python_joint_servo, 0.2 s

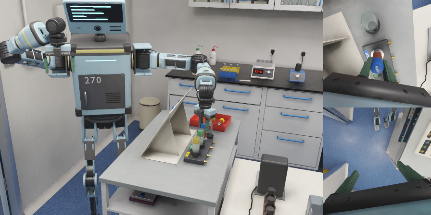R joints 122 38 -73 101 -66 115 -109, 389 -187 431, 0 0 -100, 0 100 0, 110. L joints 101 75 -103 88 -89 78 135, 427 527 103, -1 0 -100, 85 53 -1, 30. Torso joints 504. Base. Camera 1985 36 840, -92 15 -36, 16 99 1
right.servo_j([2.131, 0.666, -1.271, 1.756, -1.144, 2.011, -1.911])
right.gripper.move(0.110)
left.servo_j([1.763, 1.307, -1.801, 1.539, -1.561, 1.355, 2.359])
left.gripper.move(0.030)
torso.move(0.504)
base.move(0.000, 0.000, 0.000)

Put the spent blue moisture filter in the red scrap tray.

right.servo_j([2.131, 0.667, -1.271, 1.757, -1.144, 2.011, -1.910])
left.servo_j([1.810, 1.322, -1.764, 1.558, -1.555, 1.436, 2.361])
left.gripper.move(0.021)
